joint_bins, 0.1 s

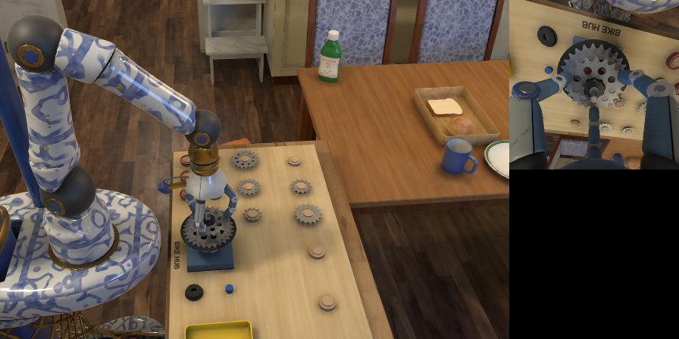R joints 22 -2 19 133 1 49 -75, 350 -11 140, 0 0 -100, 32 95 0, 72, tips 0 -42 147, 39 23 147, -38 22 147. Torso joints 528. Base. Camera 353 -826 995, 9 75 -66, 99 -11 1

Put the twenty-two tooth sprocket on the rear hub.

128 130 128 130 127 125 129 103 128 128 128 128 128 128 128 128 128 128 128 128 128
